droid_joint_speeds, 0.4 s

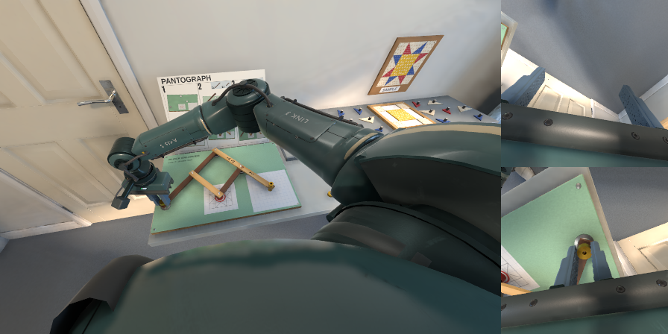R joints 85 4 -107 71 -89 71 -78, 486 26 48, 0 0 -100, 56 83 0, 20. L joints 125 69 -105 100 -75 105 -149, 415 379 329, 0 0 -100, 0 100 0, 110. Torso joints 450. Base. Head -35 49. Camera 94 -44 535, 54 -37 -75, -57 -82 0

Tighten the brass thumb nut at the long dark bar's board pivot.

[-0.01, 0.00, 0.02, 0.00, -0.01, 0.01, 2.13, 1.00, 0.00, 0.00, 0.00, 0.00, 0.00, 0.00, 0.00, 0.00, 0.000, 0.000, 0.000, 0.000, 0.00, 0.00]
